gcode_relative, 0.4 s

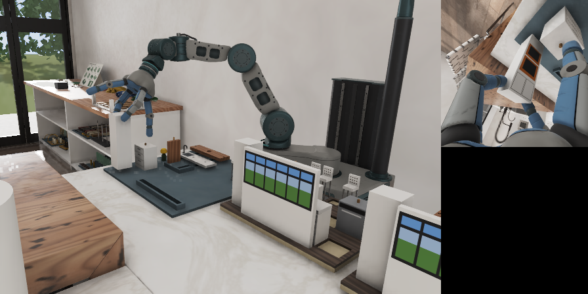R 669 -324 184, 64 11 -76, 0 99 14, 46, tips 0 -32 156, 114 0 146, 0 33 157, -115 0 145. Base. Camera 1131 688 404, -63 -73 -28, -76 65 3

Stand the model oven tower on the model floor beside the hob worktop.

G91 G1 X-8.6 Y78.0 Z35.4 A0.0 B0.0 C0.0 S30.6
M100 (index) -8.0 0.0 4.7
M100 (middle) 0.0 -0.1 -1.0
M100 (ring) 8.2 0.0 4.9
